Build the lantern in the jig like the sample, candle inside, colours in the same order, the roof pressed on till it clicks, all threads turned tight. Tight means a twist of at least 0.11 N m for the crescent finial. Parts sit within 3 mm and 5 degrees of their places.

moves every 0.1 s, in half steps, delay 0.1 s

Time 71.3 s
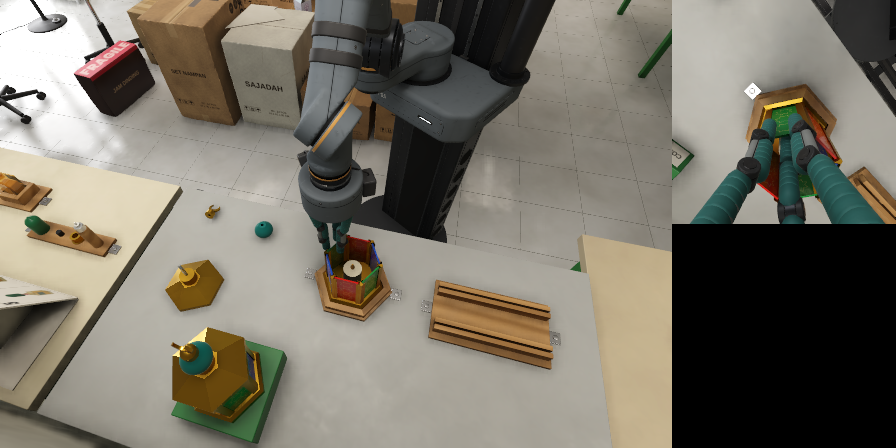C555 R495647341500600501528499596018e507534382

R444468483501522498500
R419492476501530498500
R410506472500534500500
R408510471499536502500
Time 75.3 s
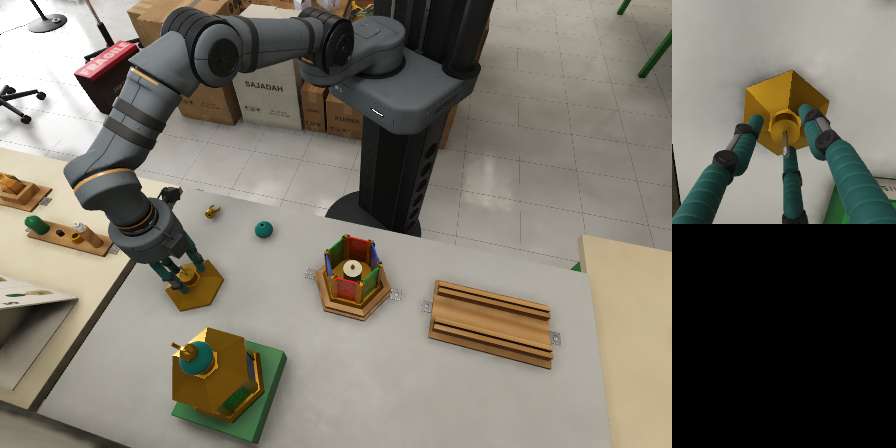C555 R416665334500600501583499556048e451567375

R500504500500500500460
R500500500500500500460
R501500498500500500463
hold
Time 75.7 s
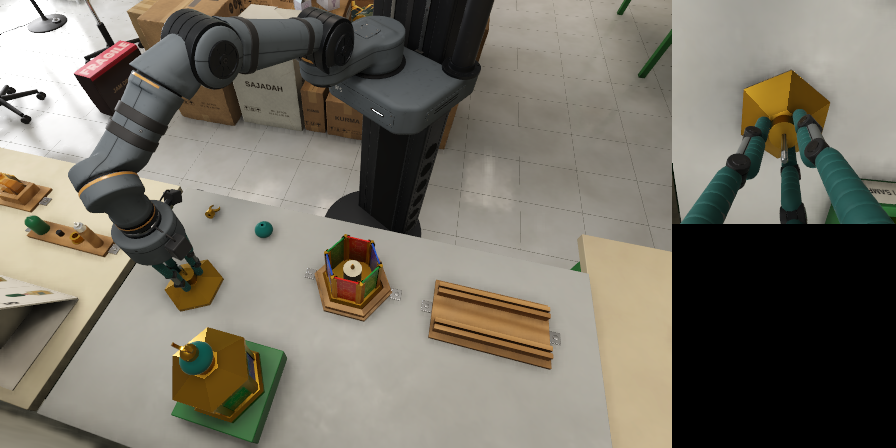C555 R416666334500600500583500556031e451568375

hold
hold
hold
R500490500
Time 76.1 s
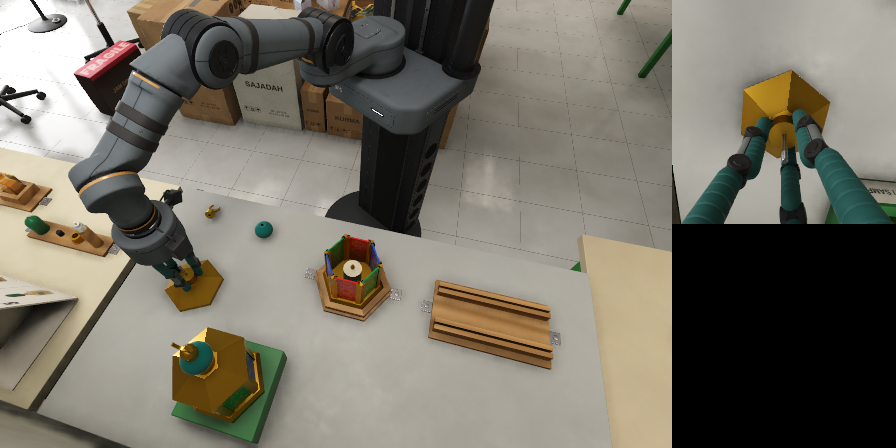C555 R416666334500600500583500556030e451568375

R502476501
R506454502500502500500
R514436500
R534426500501506498500
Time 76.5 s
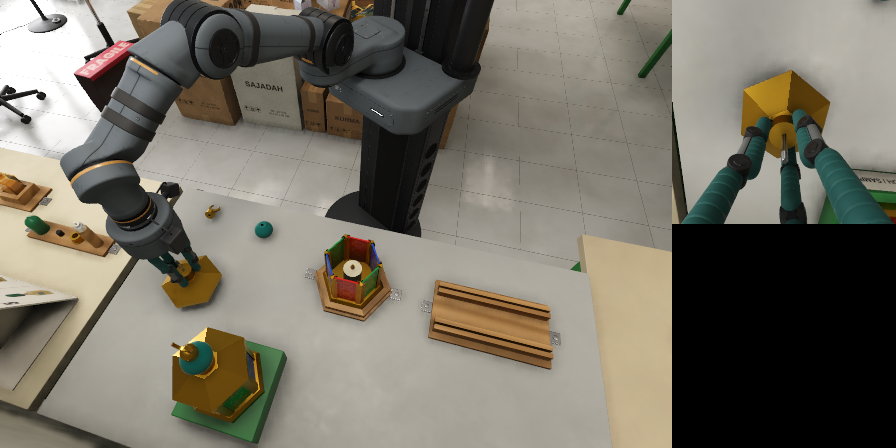C555 R417659334500600500584500555030e452564376

R557428498501510498500
R579444499500512500500
R593458499503514499500
R598466500503514499500
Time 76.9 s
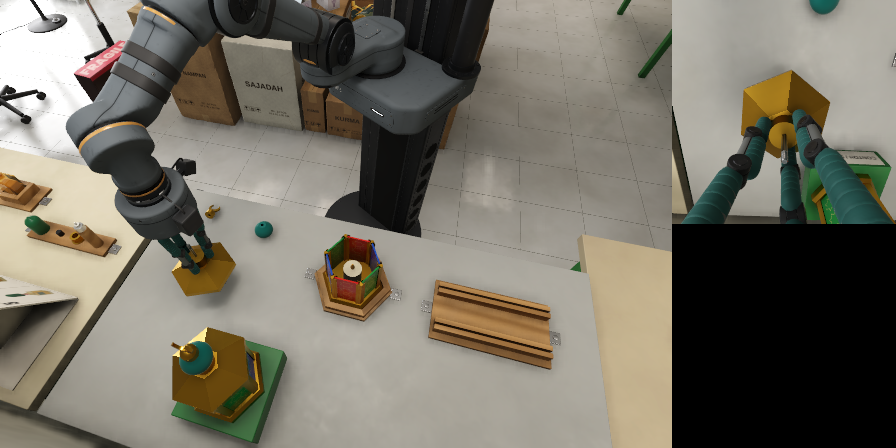C555 R431645333500600499588501548030e460551379

R599472498501516498500
R599474498501516498500
R599474498501516498500
R599474498502516497500
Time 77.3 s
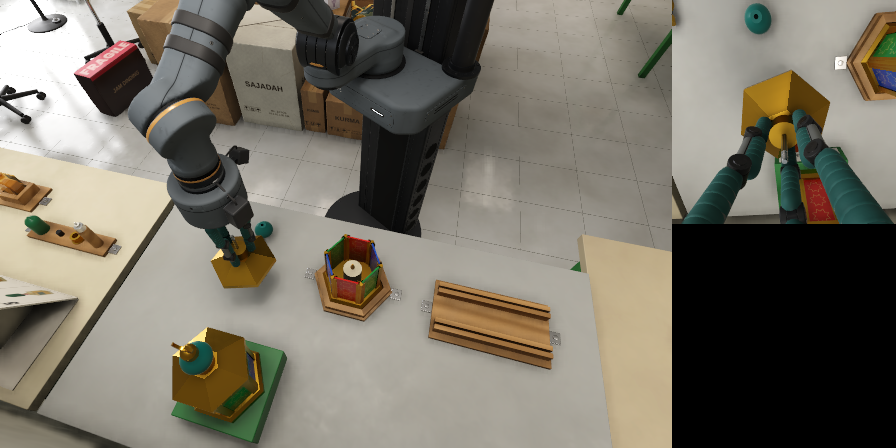C555 R453639333499600500593501537030e474541382

R599474498502514497500
R599474498501514498500
R599474498500516500500
R598474500503516499500
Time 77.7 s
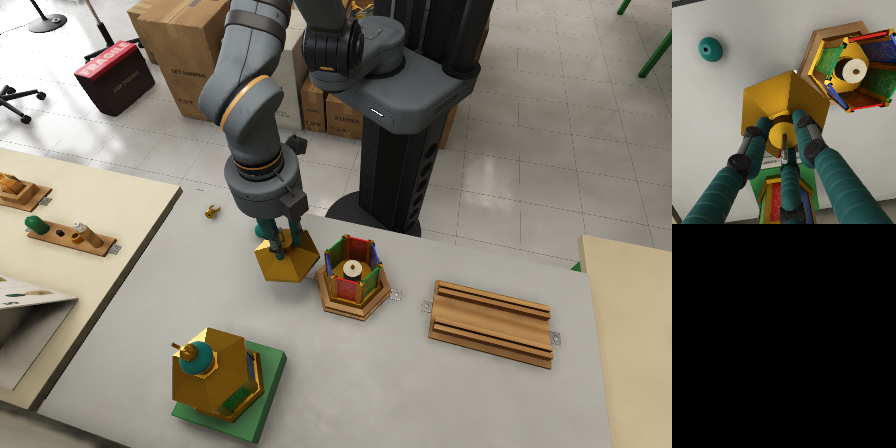C555 R475633332500600500597500526030e487534384

R598476500503516499500
R594482497501516498500
R587490497501514498500
R563512500501510498500
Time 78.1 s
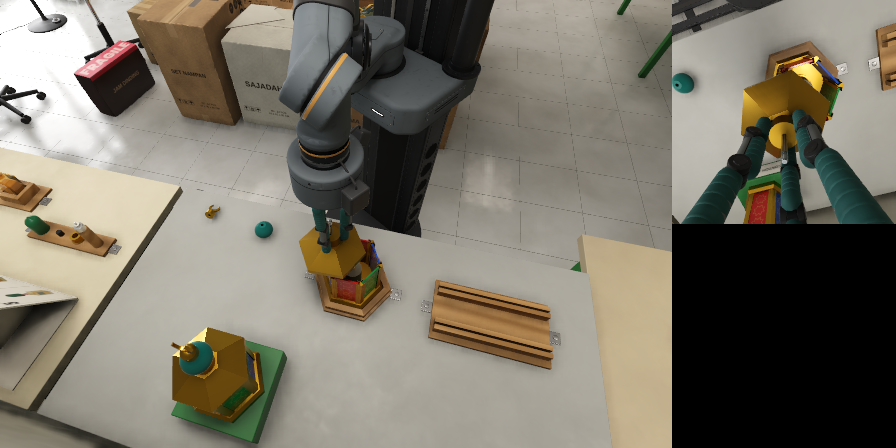C555 R496628332500600500599500514030e499531386

R537532499
R516534499498502499500
R506524499
R502512501
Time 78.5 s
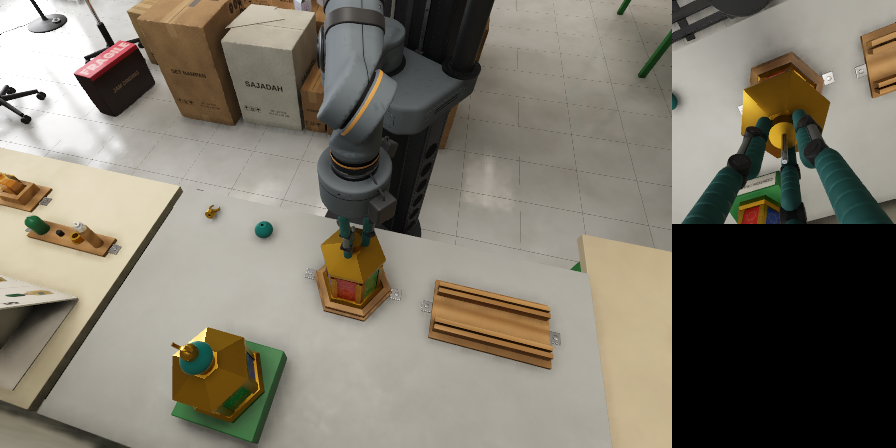C555 R503634332500600500599500510030e504531384

hold
hold
hold
R500504500
R500510500499502502500
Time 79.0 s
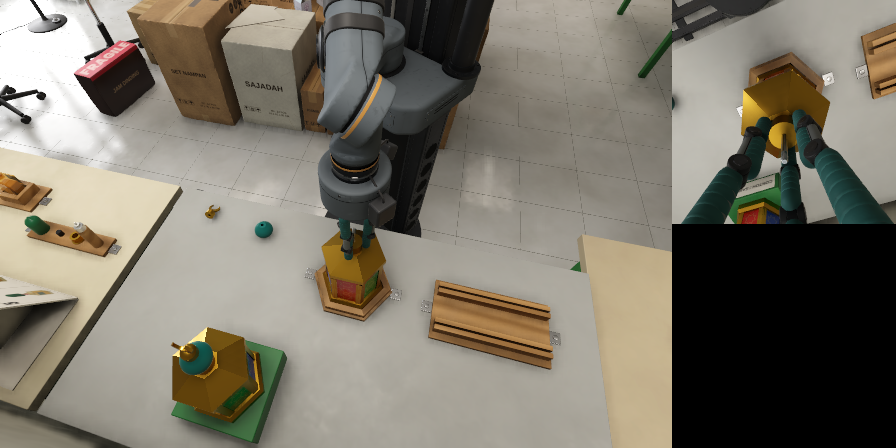C555 R504635332500600500599500510030e504531383

R501512498
R501510498497502501500
R500510500
R499510502
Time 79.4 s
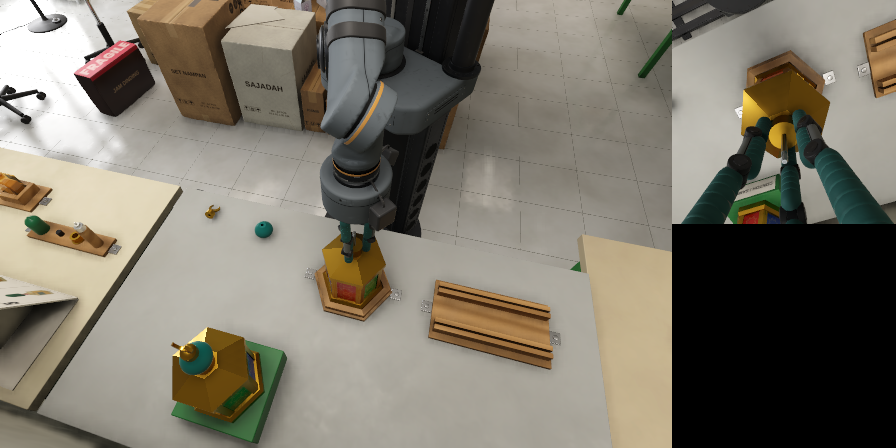C555 R504638331499600499600501509030e504532382

R500510500
R500514500
R499518502
R499524502
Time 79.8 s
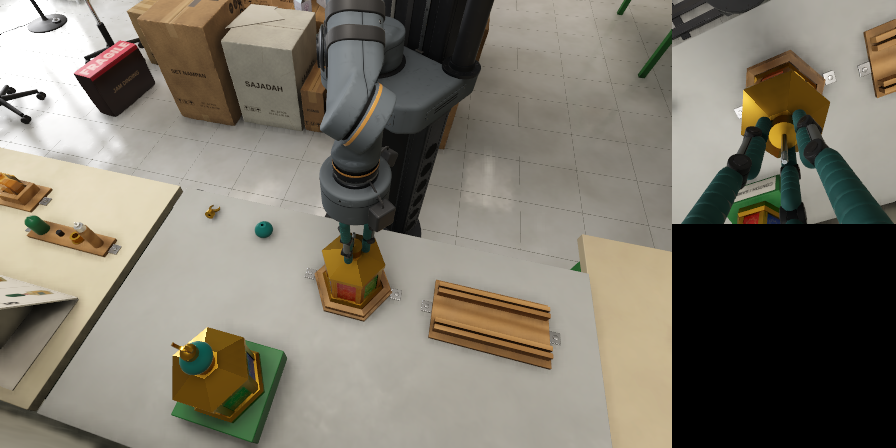C555 R504638331500600498600501509030e504532382

R500528500
R499532502
R498502496500500500500
hold
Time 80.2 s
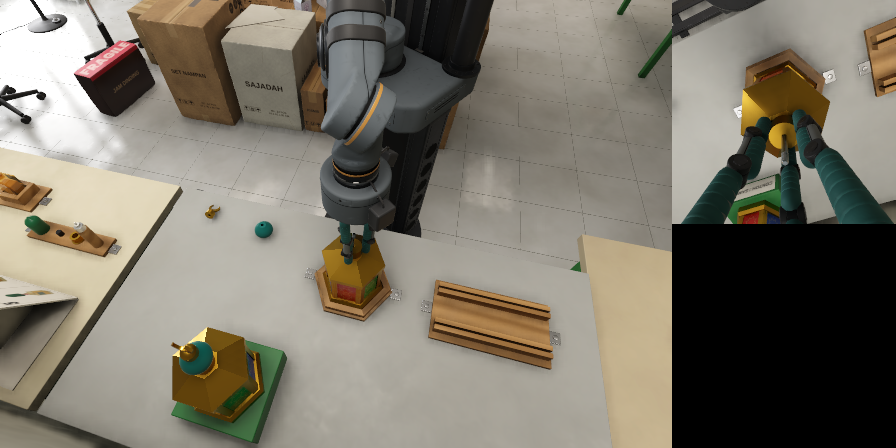C555 R504639331499600498600501509030e504532382

R499502497
hold
hold
hold
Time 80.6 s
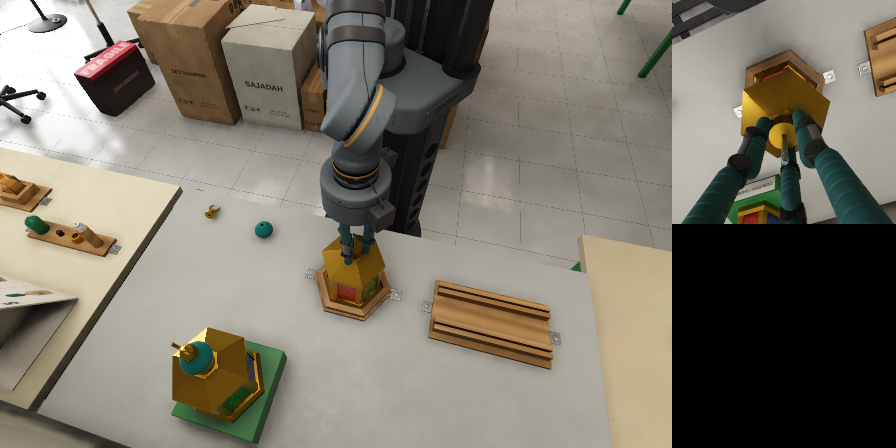C555 R504639331499600498600501509030e504532382

R499498497
R499496497
hold
hold
hold
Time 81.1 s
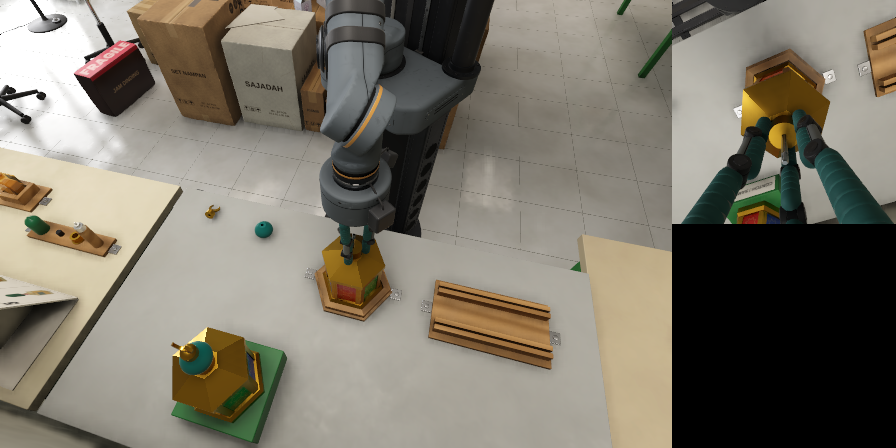C555 R504639331500600499600501509030e504532382

R500500500500500500500
hold
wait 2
R500500500500500500514
hold
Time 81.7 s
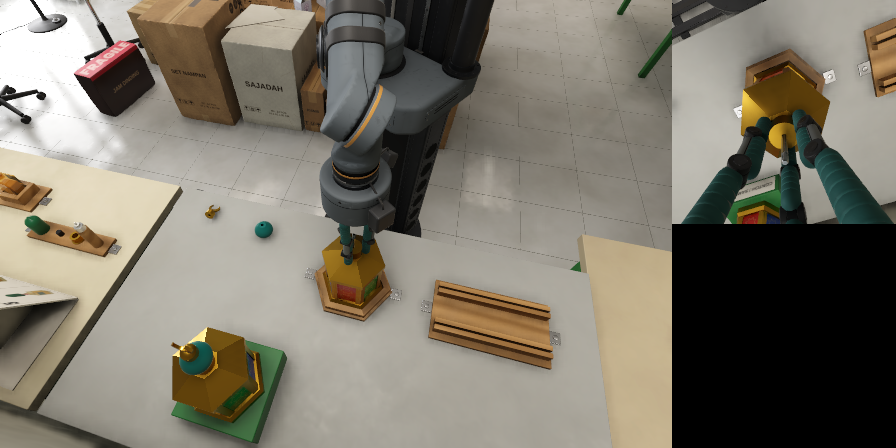C555 R504639331500600498600501509030e504532382

hold
hold
hold
hold
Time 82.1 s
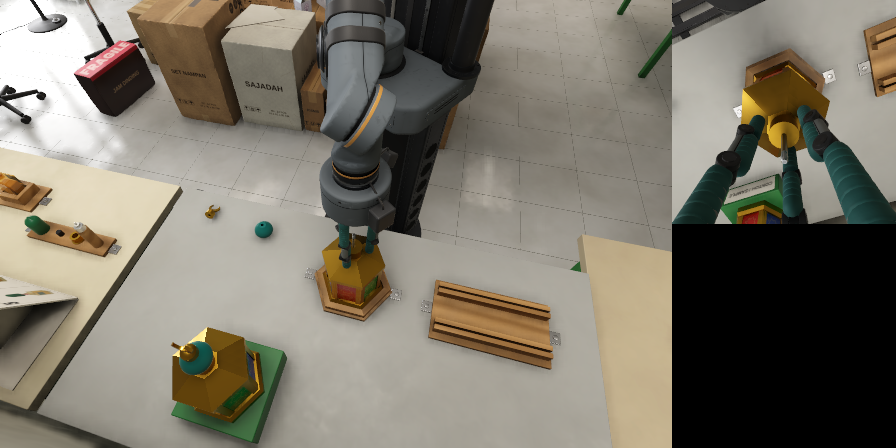C555 R504639331500600498600501509044e504532382

R500494500
R500482500
R500462500
R500436500
R499418502500502500500
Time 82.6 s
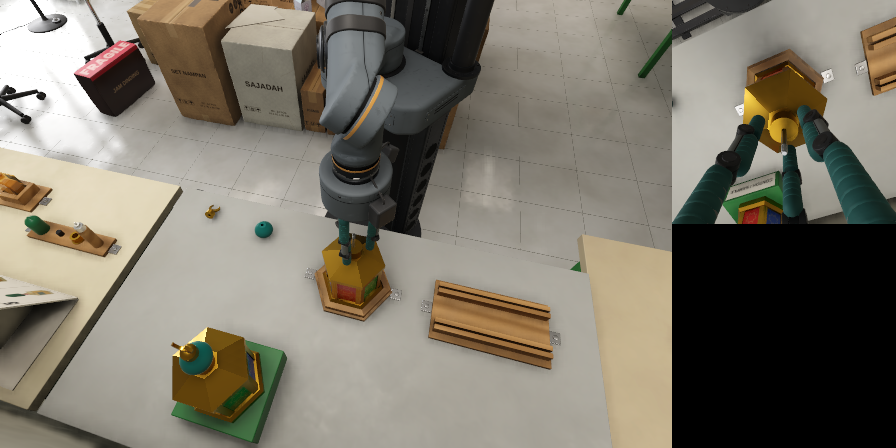C555 R504634331500600498600501509044e504531384

R495410504499506502500
R486422510501512503514
R476454517501524506500
R465488522500532507500
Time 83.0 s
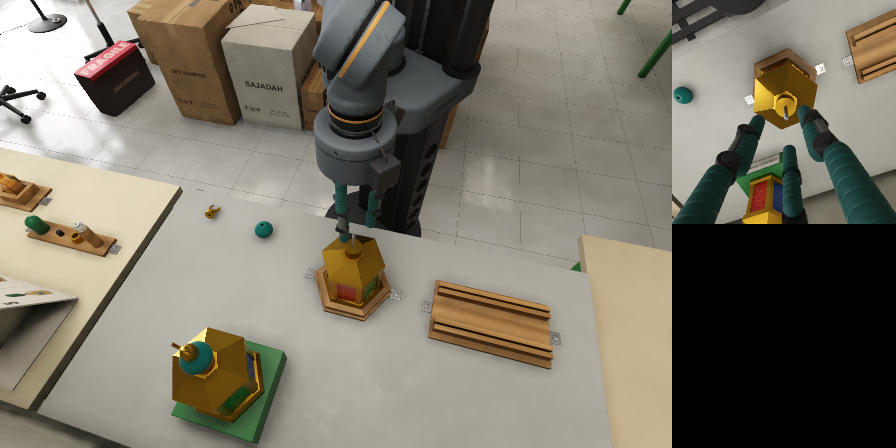C555 R502616332498600497600502504046e504527392

R463514525499536509500
R460528526499536509500
R462536527497536508500
R462540527497536508500
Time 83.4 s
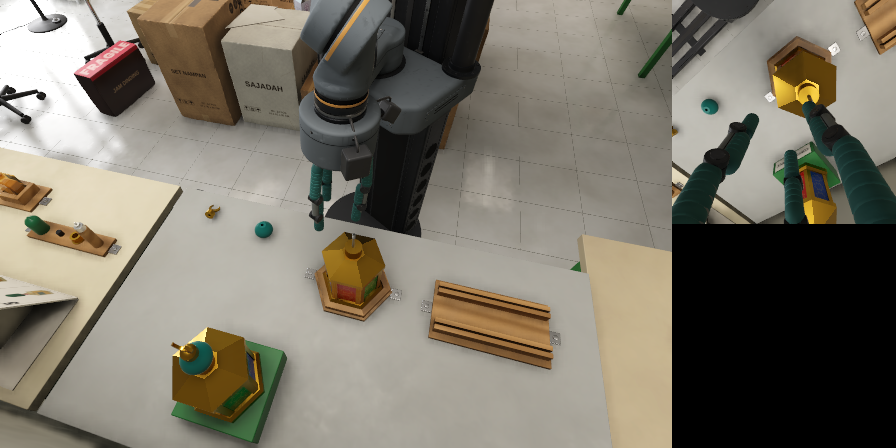C555 R494617337492600497597507478058e504526396

R463540525499536509500
R463540525499536509500
R463540525497536508500
R462540527497536508500
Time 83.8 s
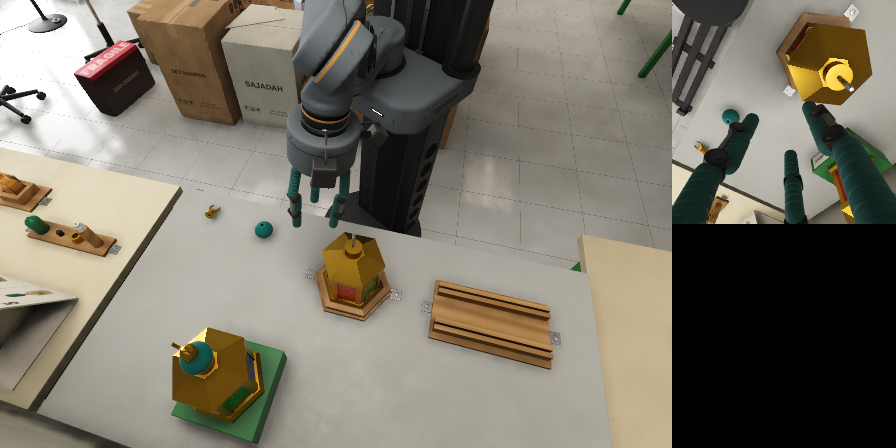C555 R486626343485599499587512451058e502526396

R462540527499536509500
R463542528499534509500
R465540527497534508500
R462540527497536508500
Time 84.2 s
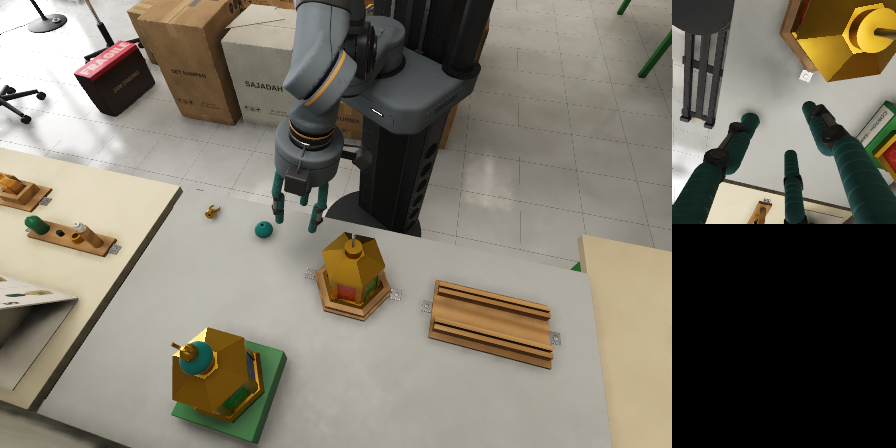C555 R477635349479598502569516430058e501526394

R462540527499536509500
R465540527499536509500
R465540527497536508500
R463540528497536508500
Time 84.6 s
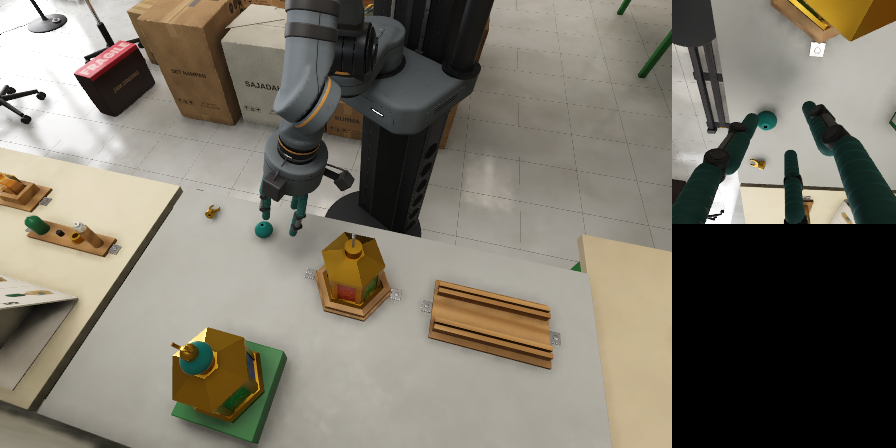C555 R469645355475597506546518413058e498529388

R462538527499536509500
R463538525498536510500
R463540525496536509500
R467536526497532508500
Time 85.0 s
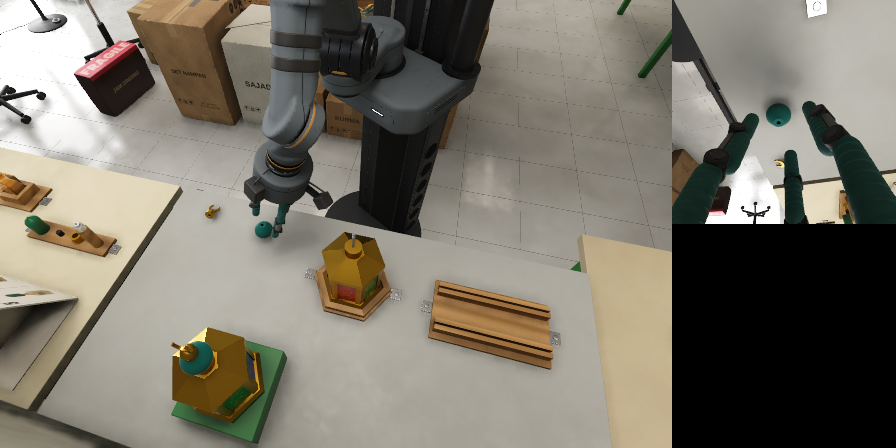C555 R461654361471595512519518404058e492533382

R475528519498524506500
R483518510499516504500
R492506504499508502500
R499500502499502502500
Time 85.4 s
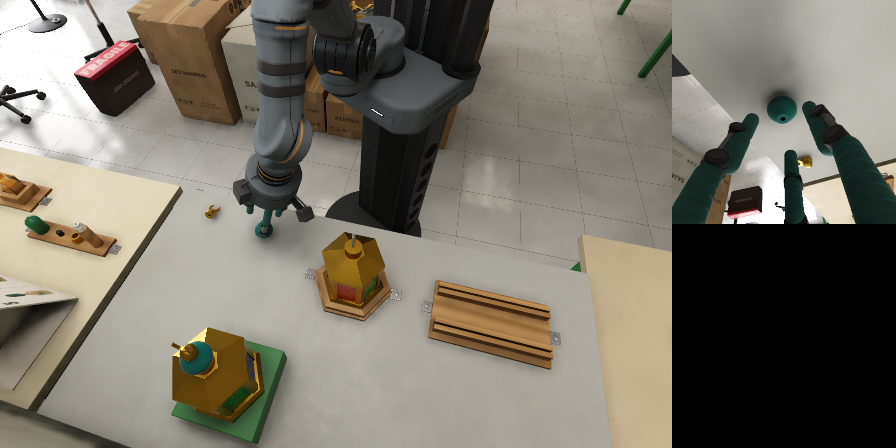C555 R455660365470594517499517402058e487538377

hold
hold
R499512502500500500496
R496526502
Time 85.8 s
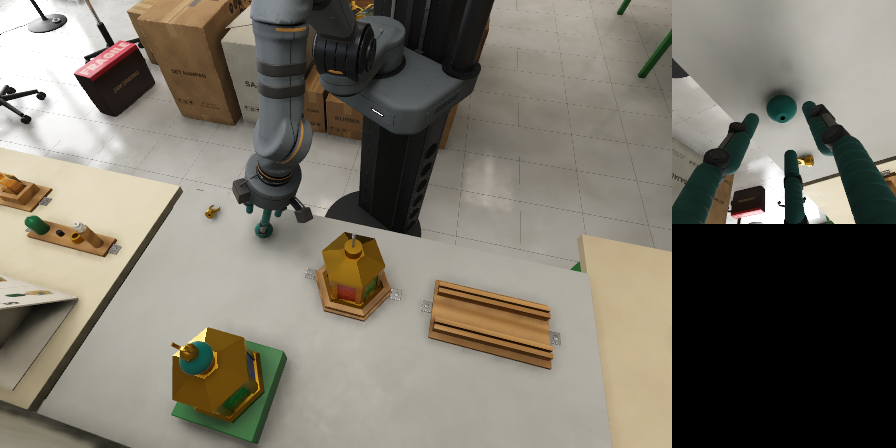C555 R455660365470594516498517401058e487538377

R494540505
R492548504
R495540504
R496526502500500500479
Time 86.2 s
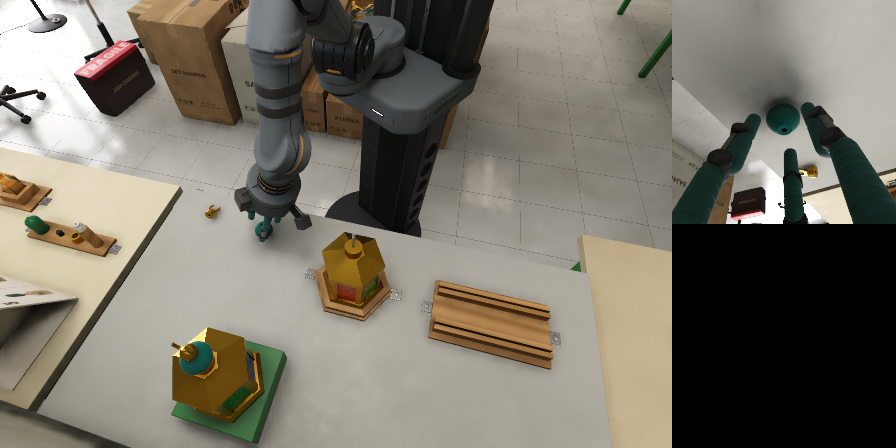C555 R453669366470594517498517401054e484543372

R497512501
R498506499
hold
hold
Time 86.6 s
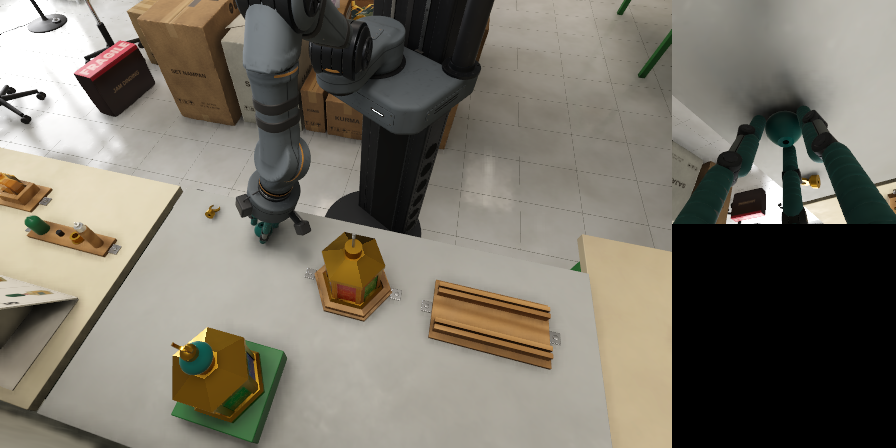C555 R453672367470594517498517402042e482546370

hold
hold
hold
R500488500
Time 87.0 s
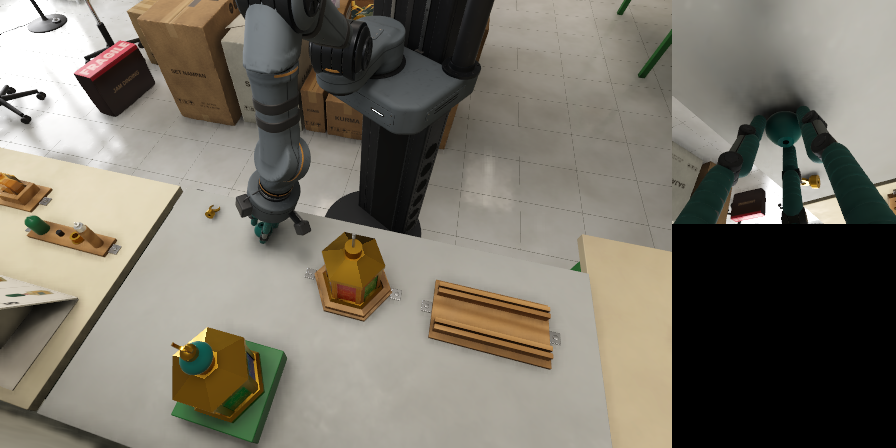C555 R453672367470594517498517402042e482546370

R501472498500498500500
R508450496500494500500
R517432490500488500500
R533428481500478500500
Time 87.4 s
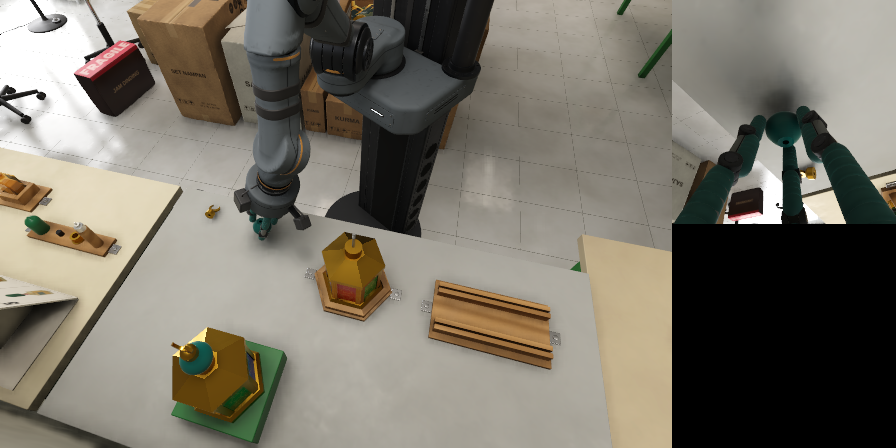C555 R453666366470594516501517401042e484541374

R545430470502470501500
R553438466503466499500
R554446464503464499500
R552448463501462498500
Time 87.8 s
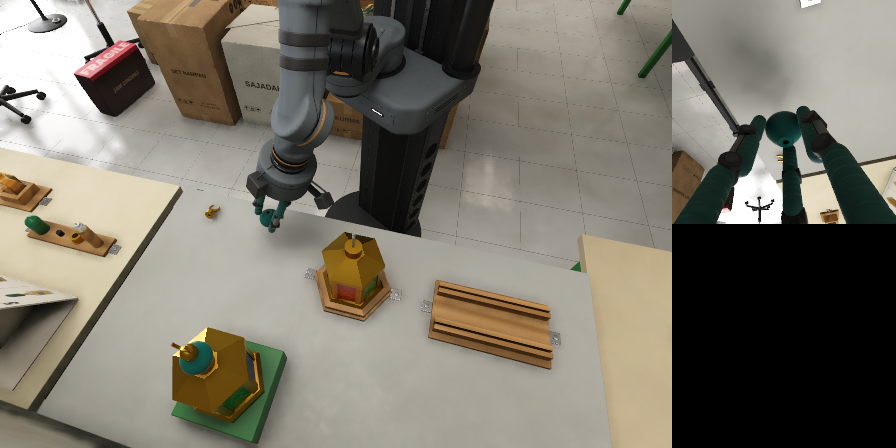C555 R462651360467594509521517404042e496531384

R554448464500462500500
R555450463500464500500
R555450463500464500500
R552450463501464498500
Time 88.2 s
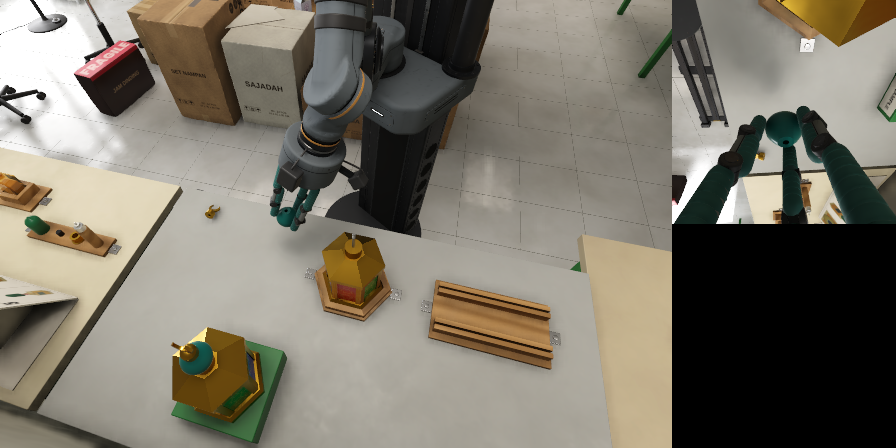C555 R474639352465594499547517413042e505526393

R552448463501464498500
R551448465500464500500
R552450463500464500500
R554450464500464500500
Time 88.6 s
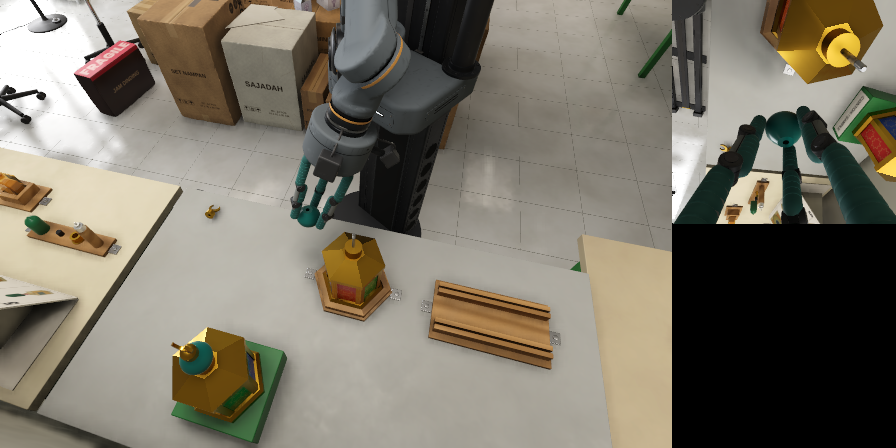C555 R486627344467594490569517430042e510524400

R554450464500462500500
R552454463500464500500
R551462465500466500500
R541490472500472500500
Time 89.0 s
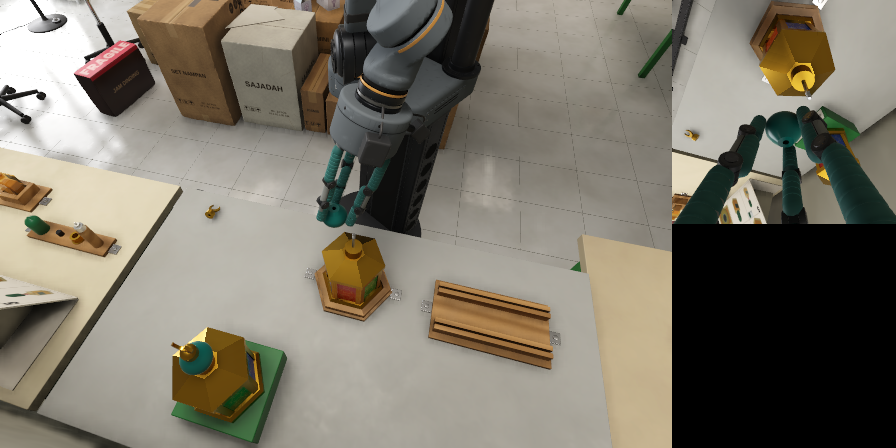C555 R498616336471594481586517452042e513523404

R525518481500482500500
R511528491500490500500
R504524498
R502514501
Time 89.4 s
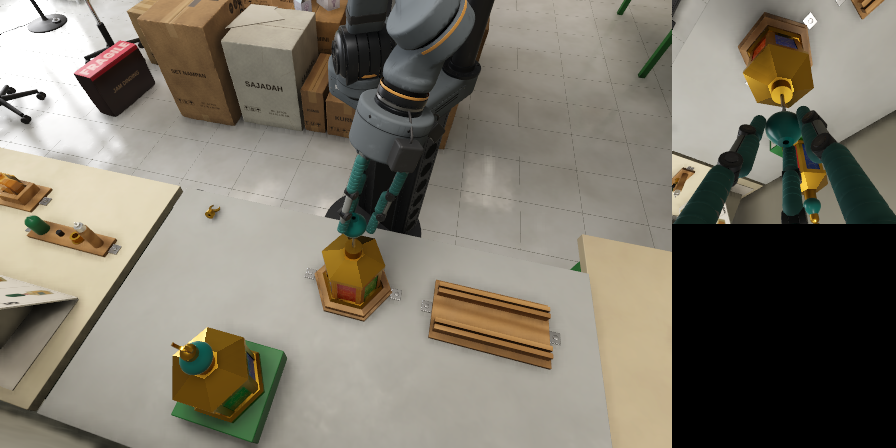C555 R504618332473594477592518466042e515523402

hold
hold
hold
R498502499
R498508499501500498500
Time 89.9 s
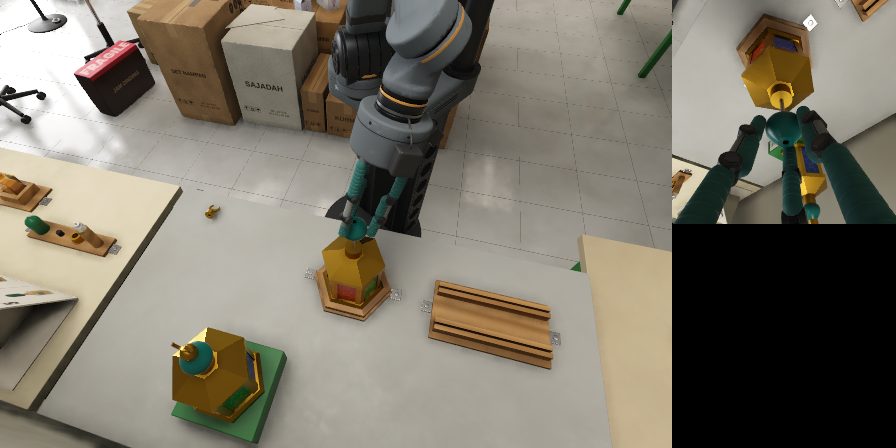C555 R505619332474594477592518466042e515524401

R498510499
R498510499
R498512499
R500514500
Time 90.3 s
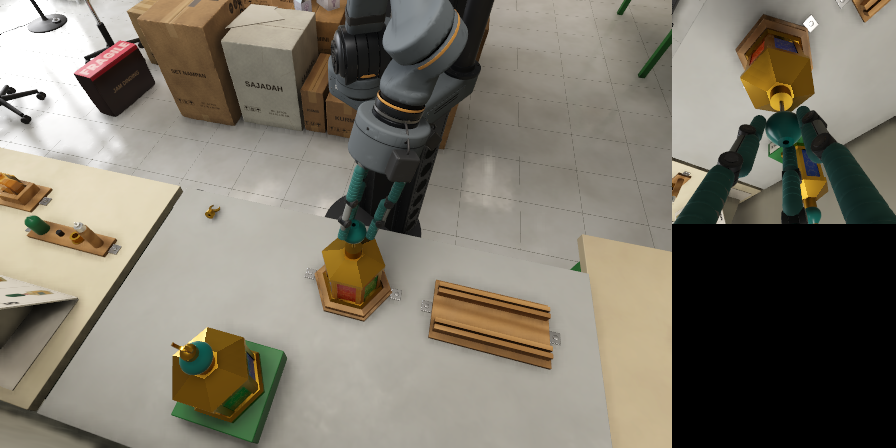C555 R504621332474594478593517466042e515524400

R498514499
R498510499
R500510500
R498512499
